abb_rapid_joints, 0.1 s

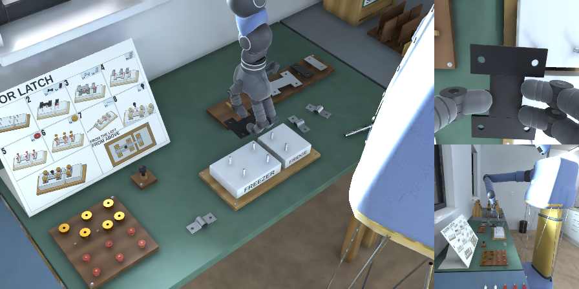R joints 86 44 -120 123 -63 -21 9, 534 -217 104, 0 1 -100, -92 39 0, 28, tips 0 -27 159, 15 24 161, -15 24 161. Torso joints 877. Base. Camera 48 766 1111, 36 -61 -71, -86 -52 1
MoveAbsJ [85.7,43.6,-120.0,123.5,-63.0,-20.7,8.6], vmax, fine, tool0;
g_MoveTo 27.8;
Set_thumb [0.0,-26.5,159.0];
Set_index [15.2,23.8,160.5];
Set_middle [-15.2,23.8,160.6];
Set_torso [877.5];
Set_base [0.0,0.0,0.0];

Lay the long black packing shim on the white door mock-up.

MoveAbsJ [84.1,38.7,-119.3,125.1,-64.3,-22.3,14.3], vmax, fine, tool0;
g_MoveTo 13.3;
Set_thumb [0.0,-16.5,154.0];
Set_index [15.2,15.9,157.4];
Set_middle [-15.2,15.9,157.4];
Set_base [-0.2,0.2,0.0];
